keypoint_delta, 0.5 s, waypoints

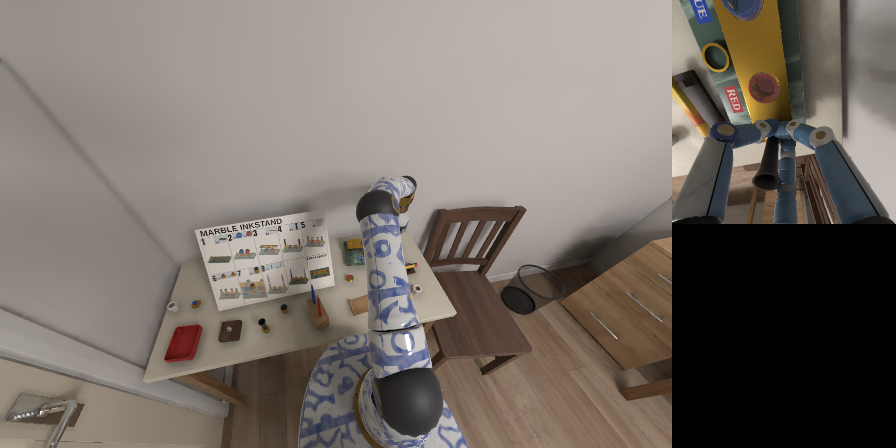R 241 707 643, 0 100 -1, 54 1 84, 1, tips 0 -13 142, 0 -5 141, -2 7 144. Base. Camera 1599, 0 70 71, 100 0 0

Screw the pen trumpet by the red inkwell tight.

R502501498499500507502500492t500501502i496503501m504491498 B500500500
